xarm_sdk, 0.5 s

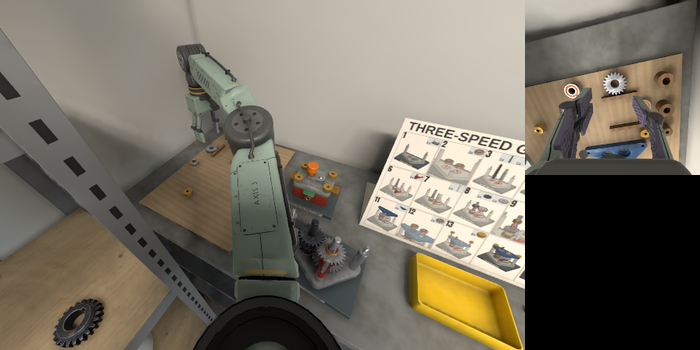R 864 242 99, -1 0 -100, 80 -60 -1, 63. Base. Head 3 44. Camera 238 5 492, 72 4 -69, 5 -100 0
arm.set_servo_cartesian([864.0, 242.1, 99.0, -179.3, 0.3, 52.9])
arm.set_gripper_position(444)
base.move(0.0, 0.0, 0.0)
head.move(3.1, 43.9)

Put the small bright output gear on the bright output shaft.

arm.set_servo_cartesian([873.1, 247.2, 66.5, -179.9, 0.1, 52.9])
base.move(-0.2, 0.1, 0.0)
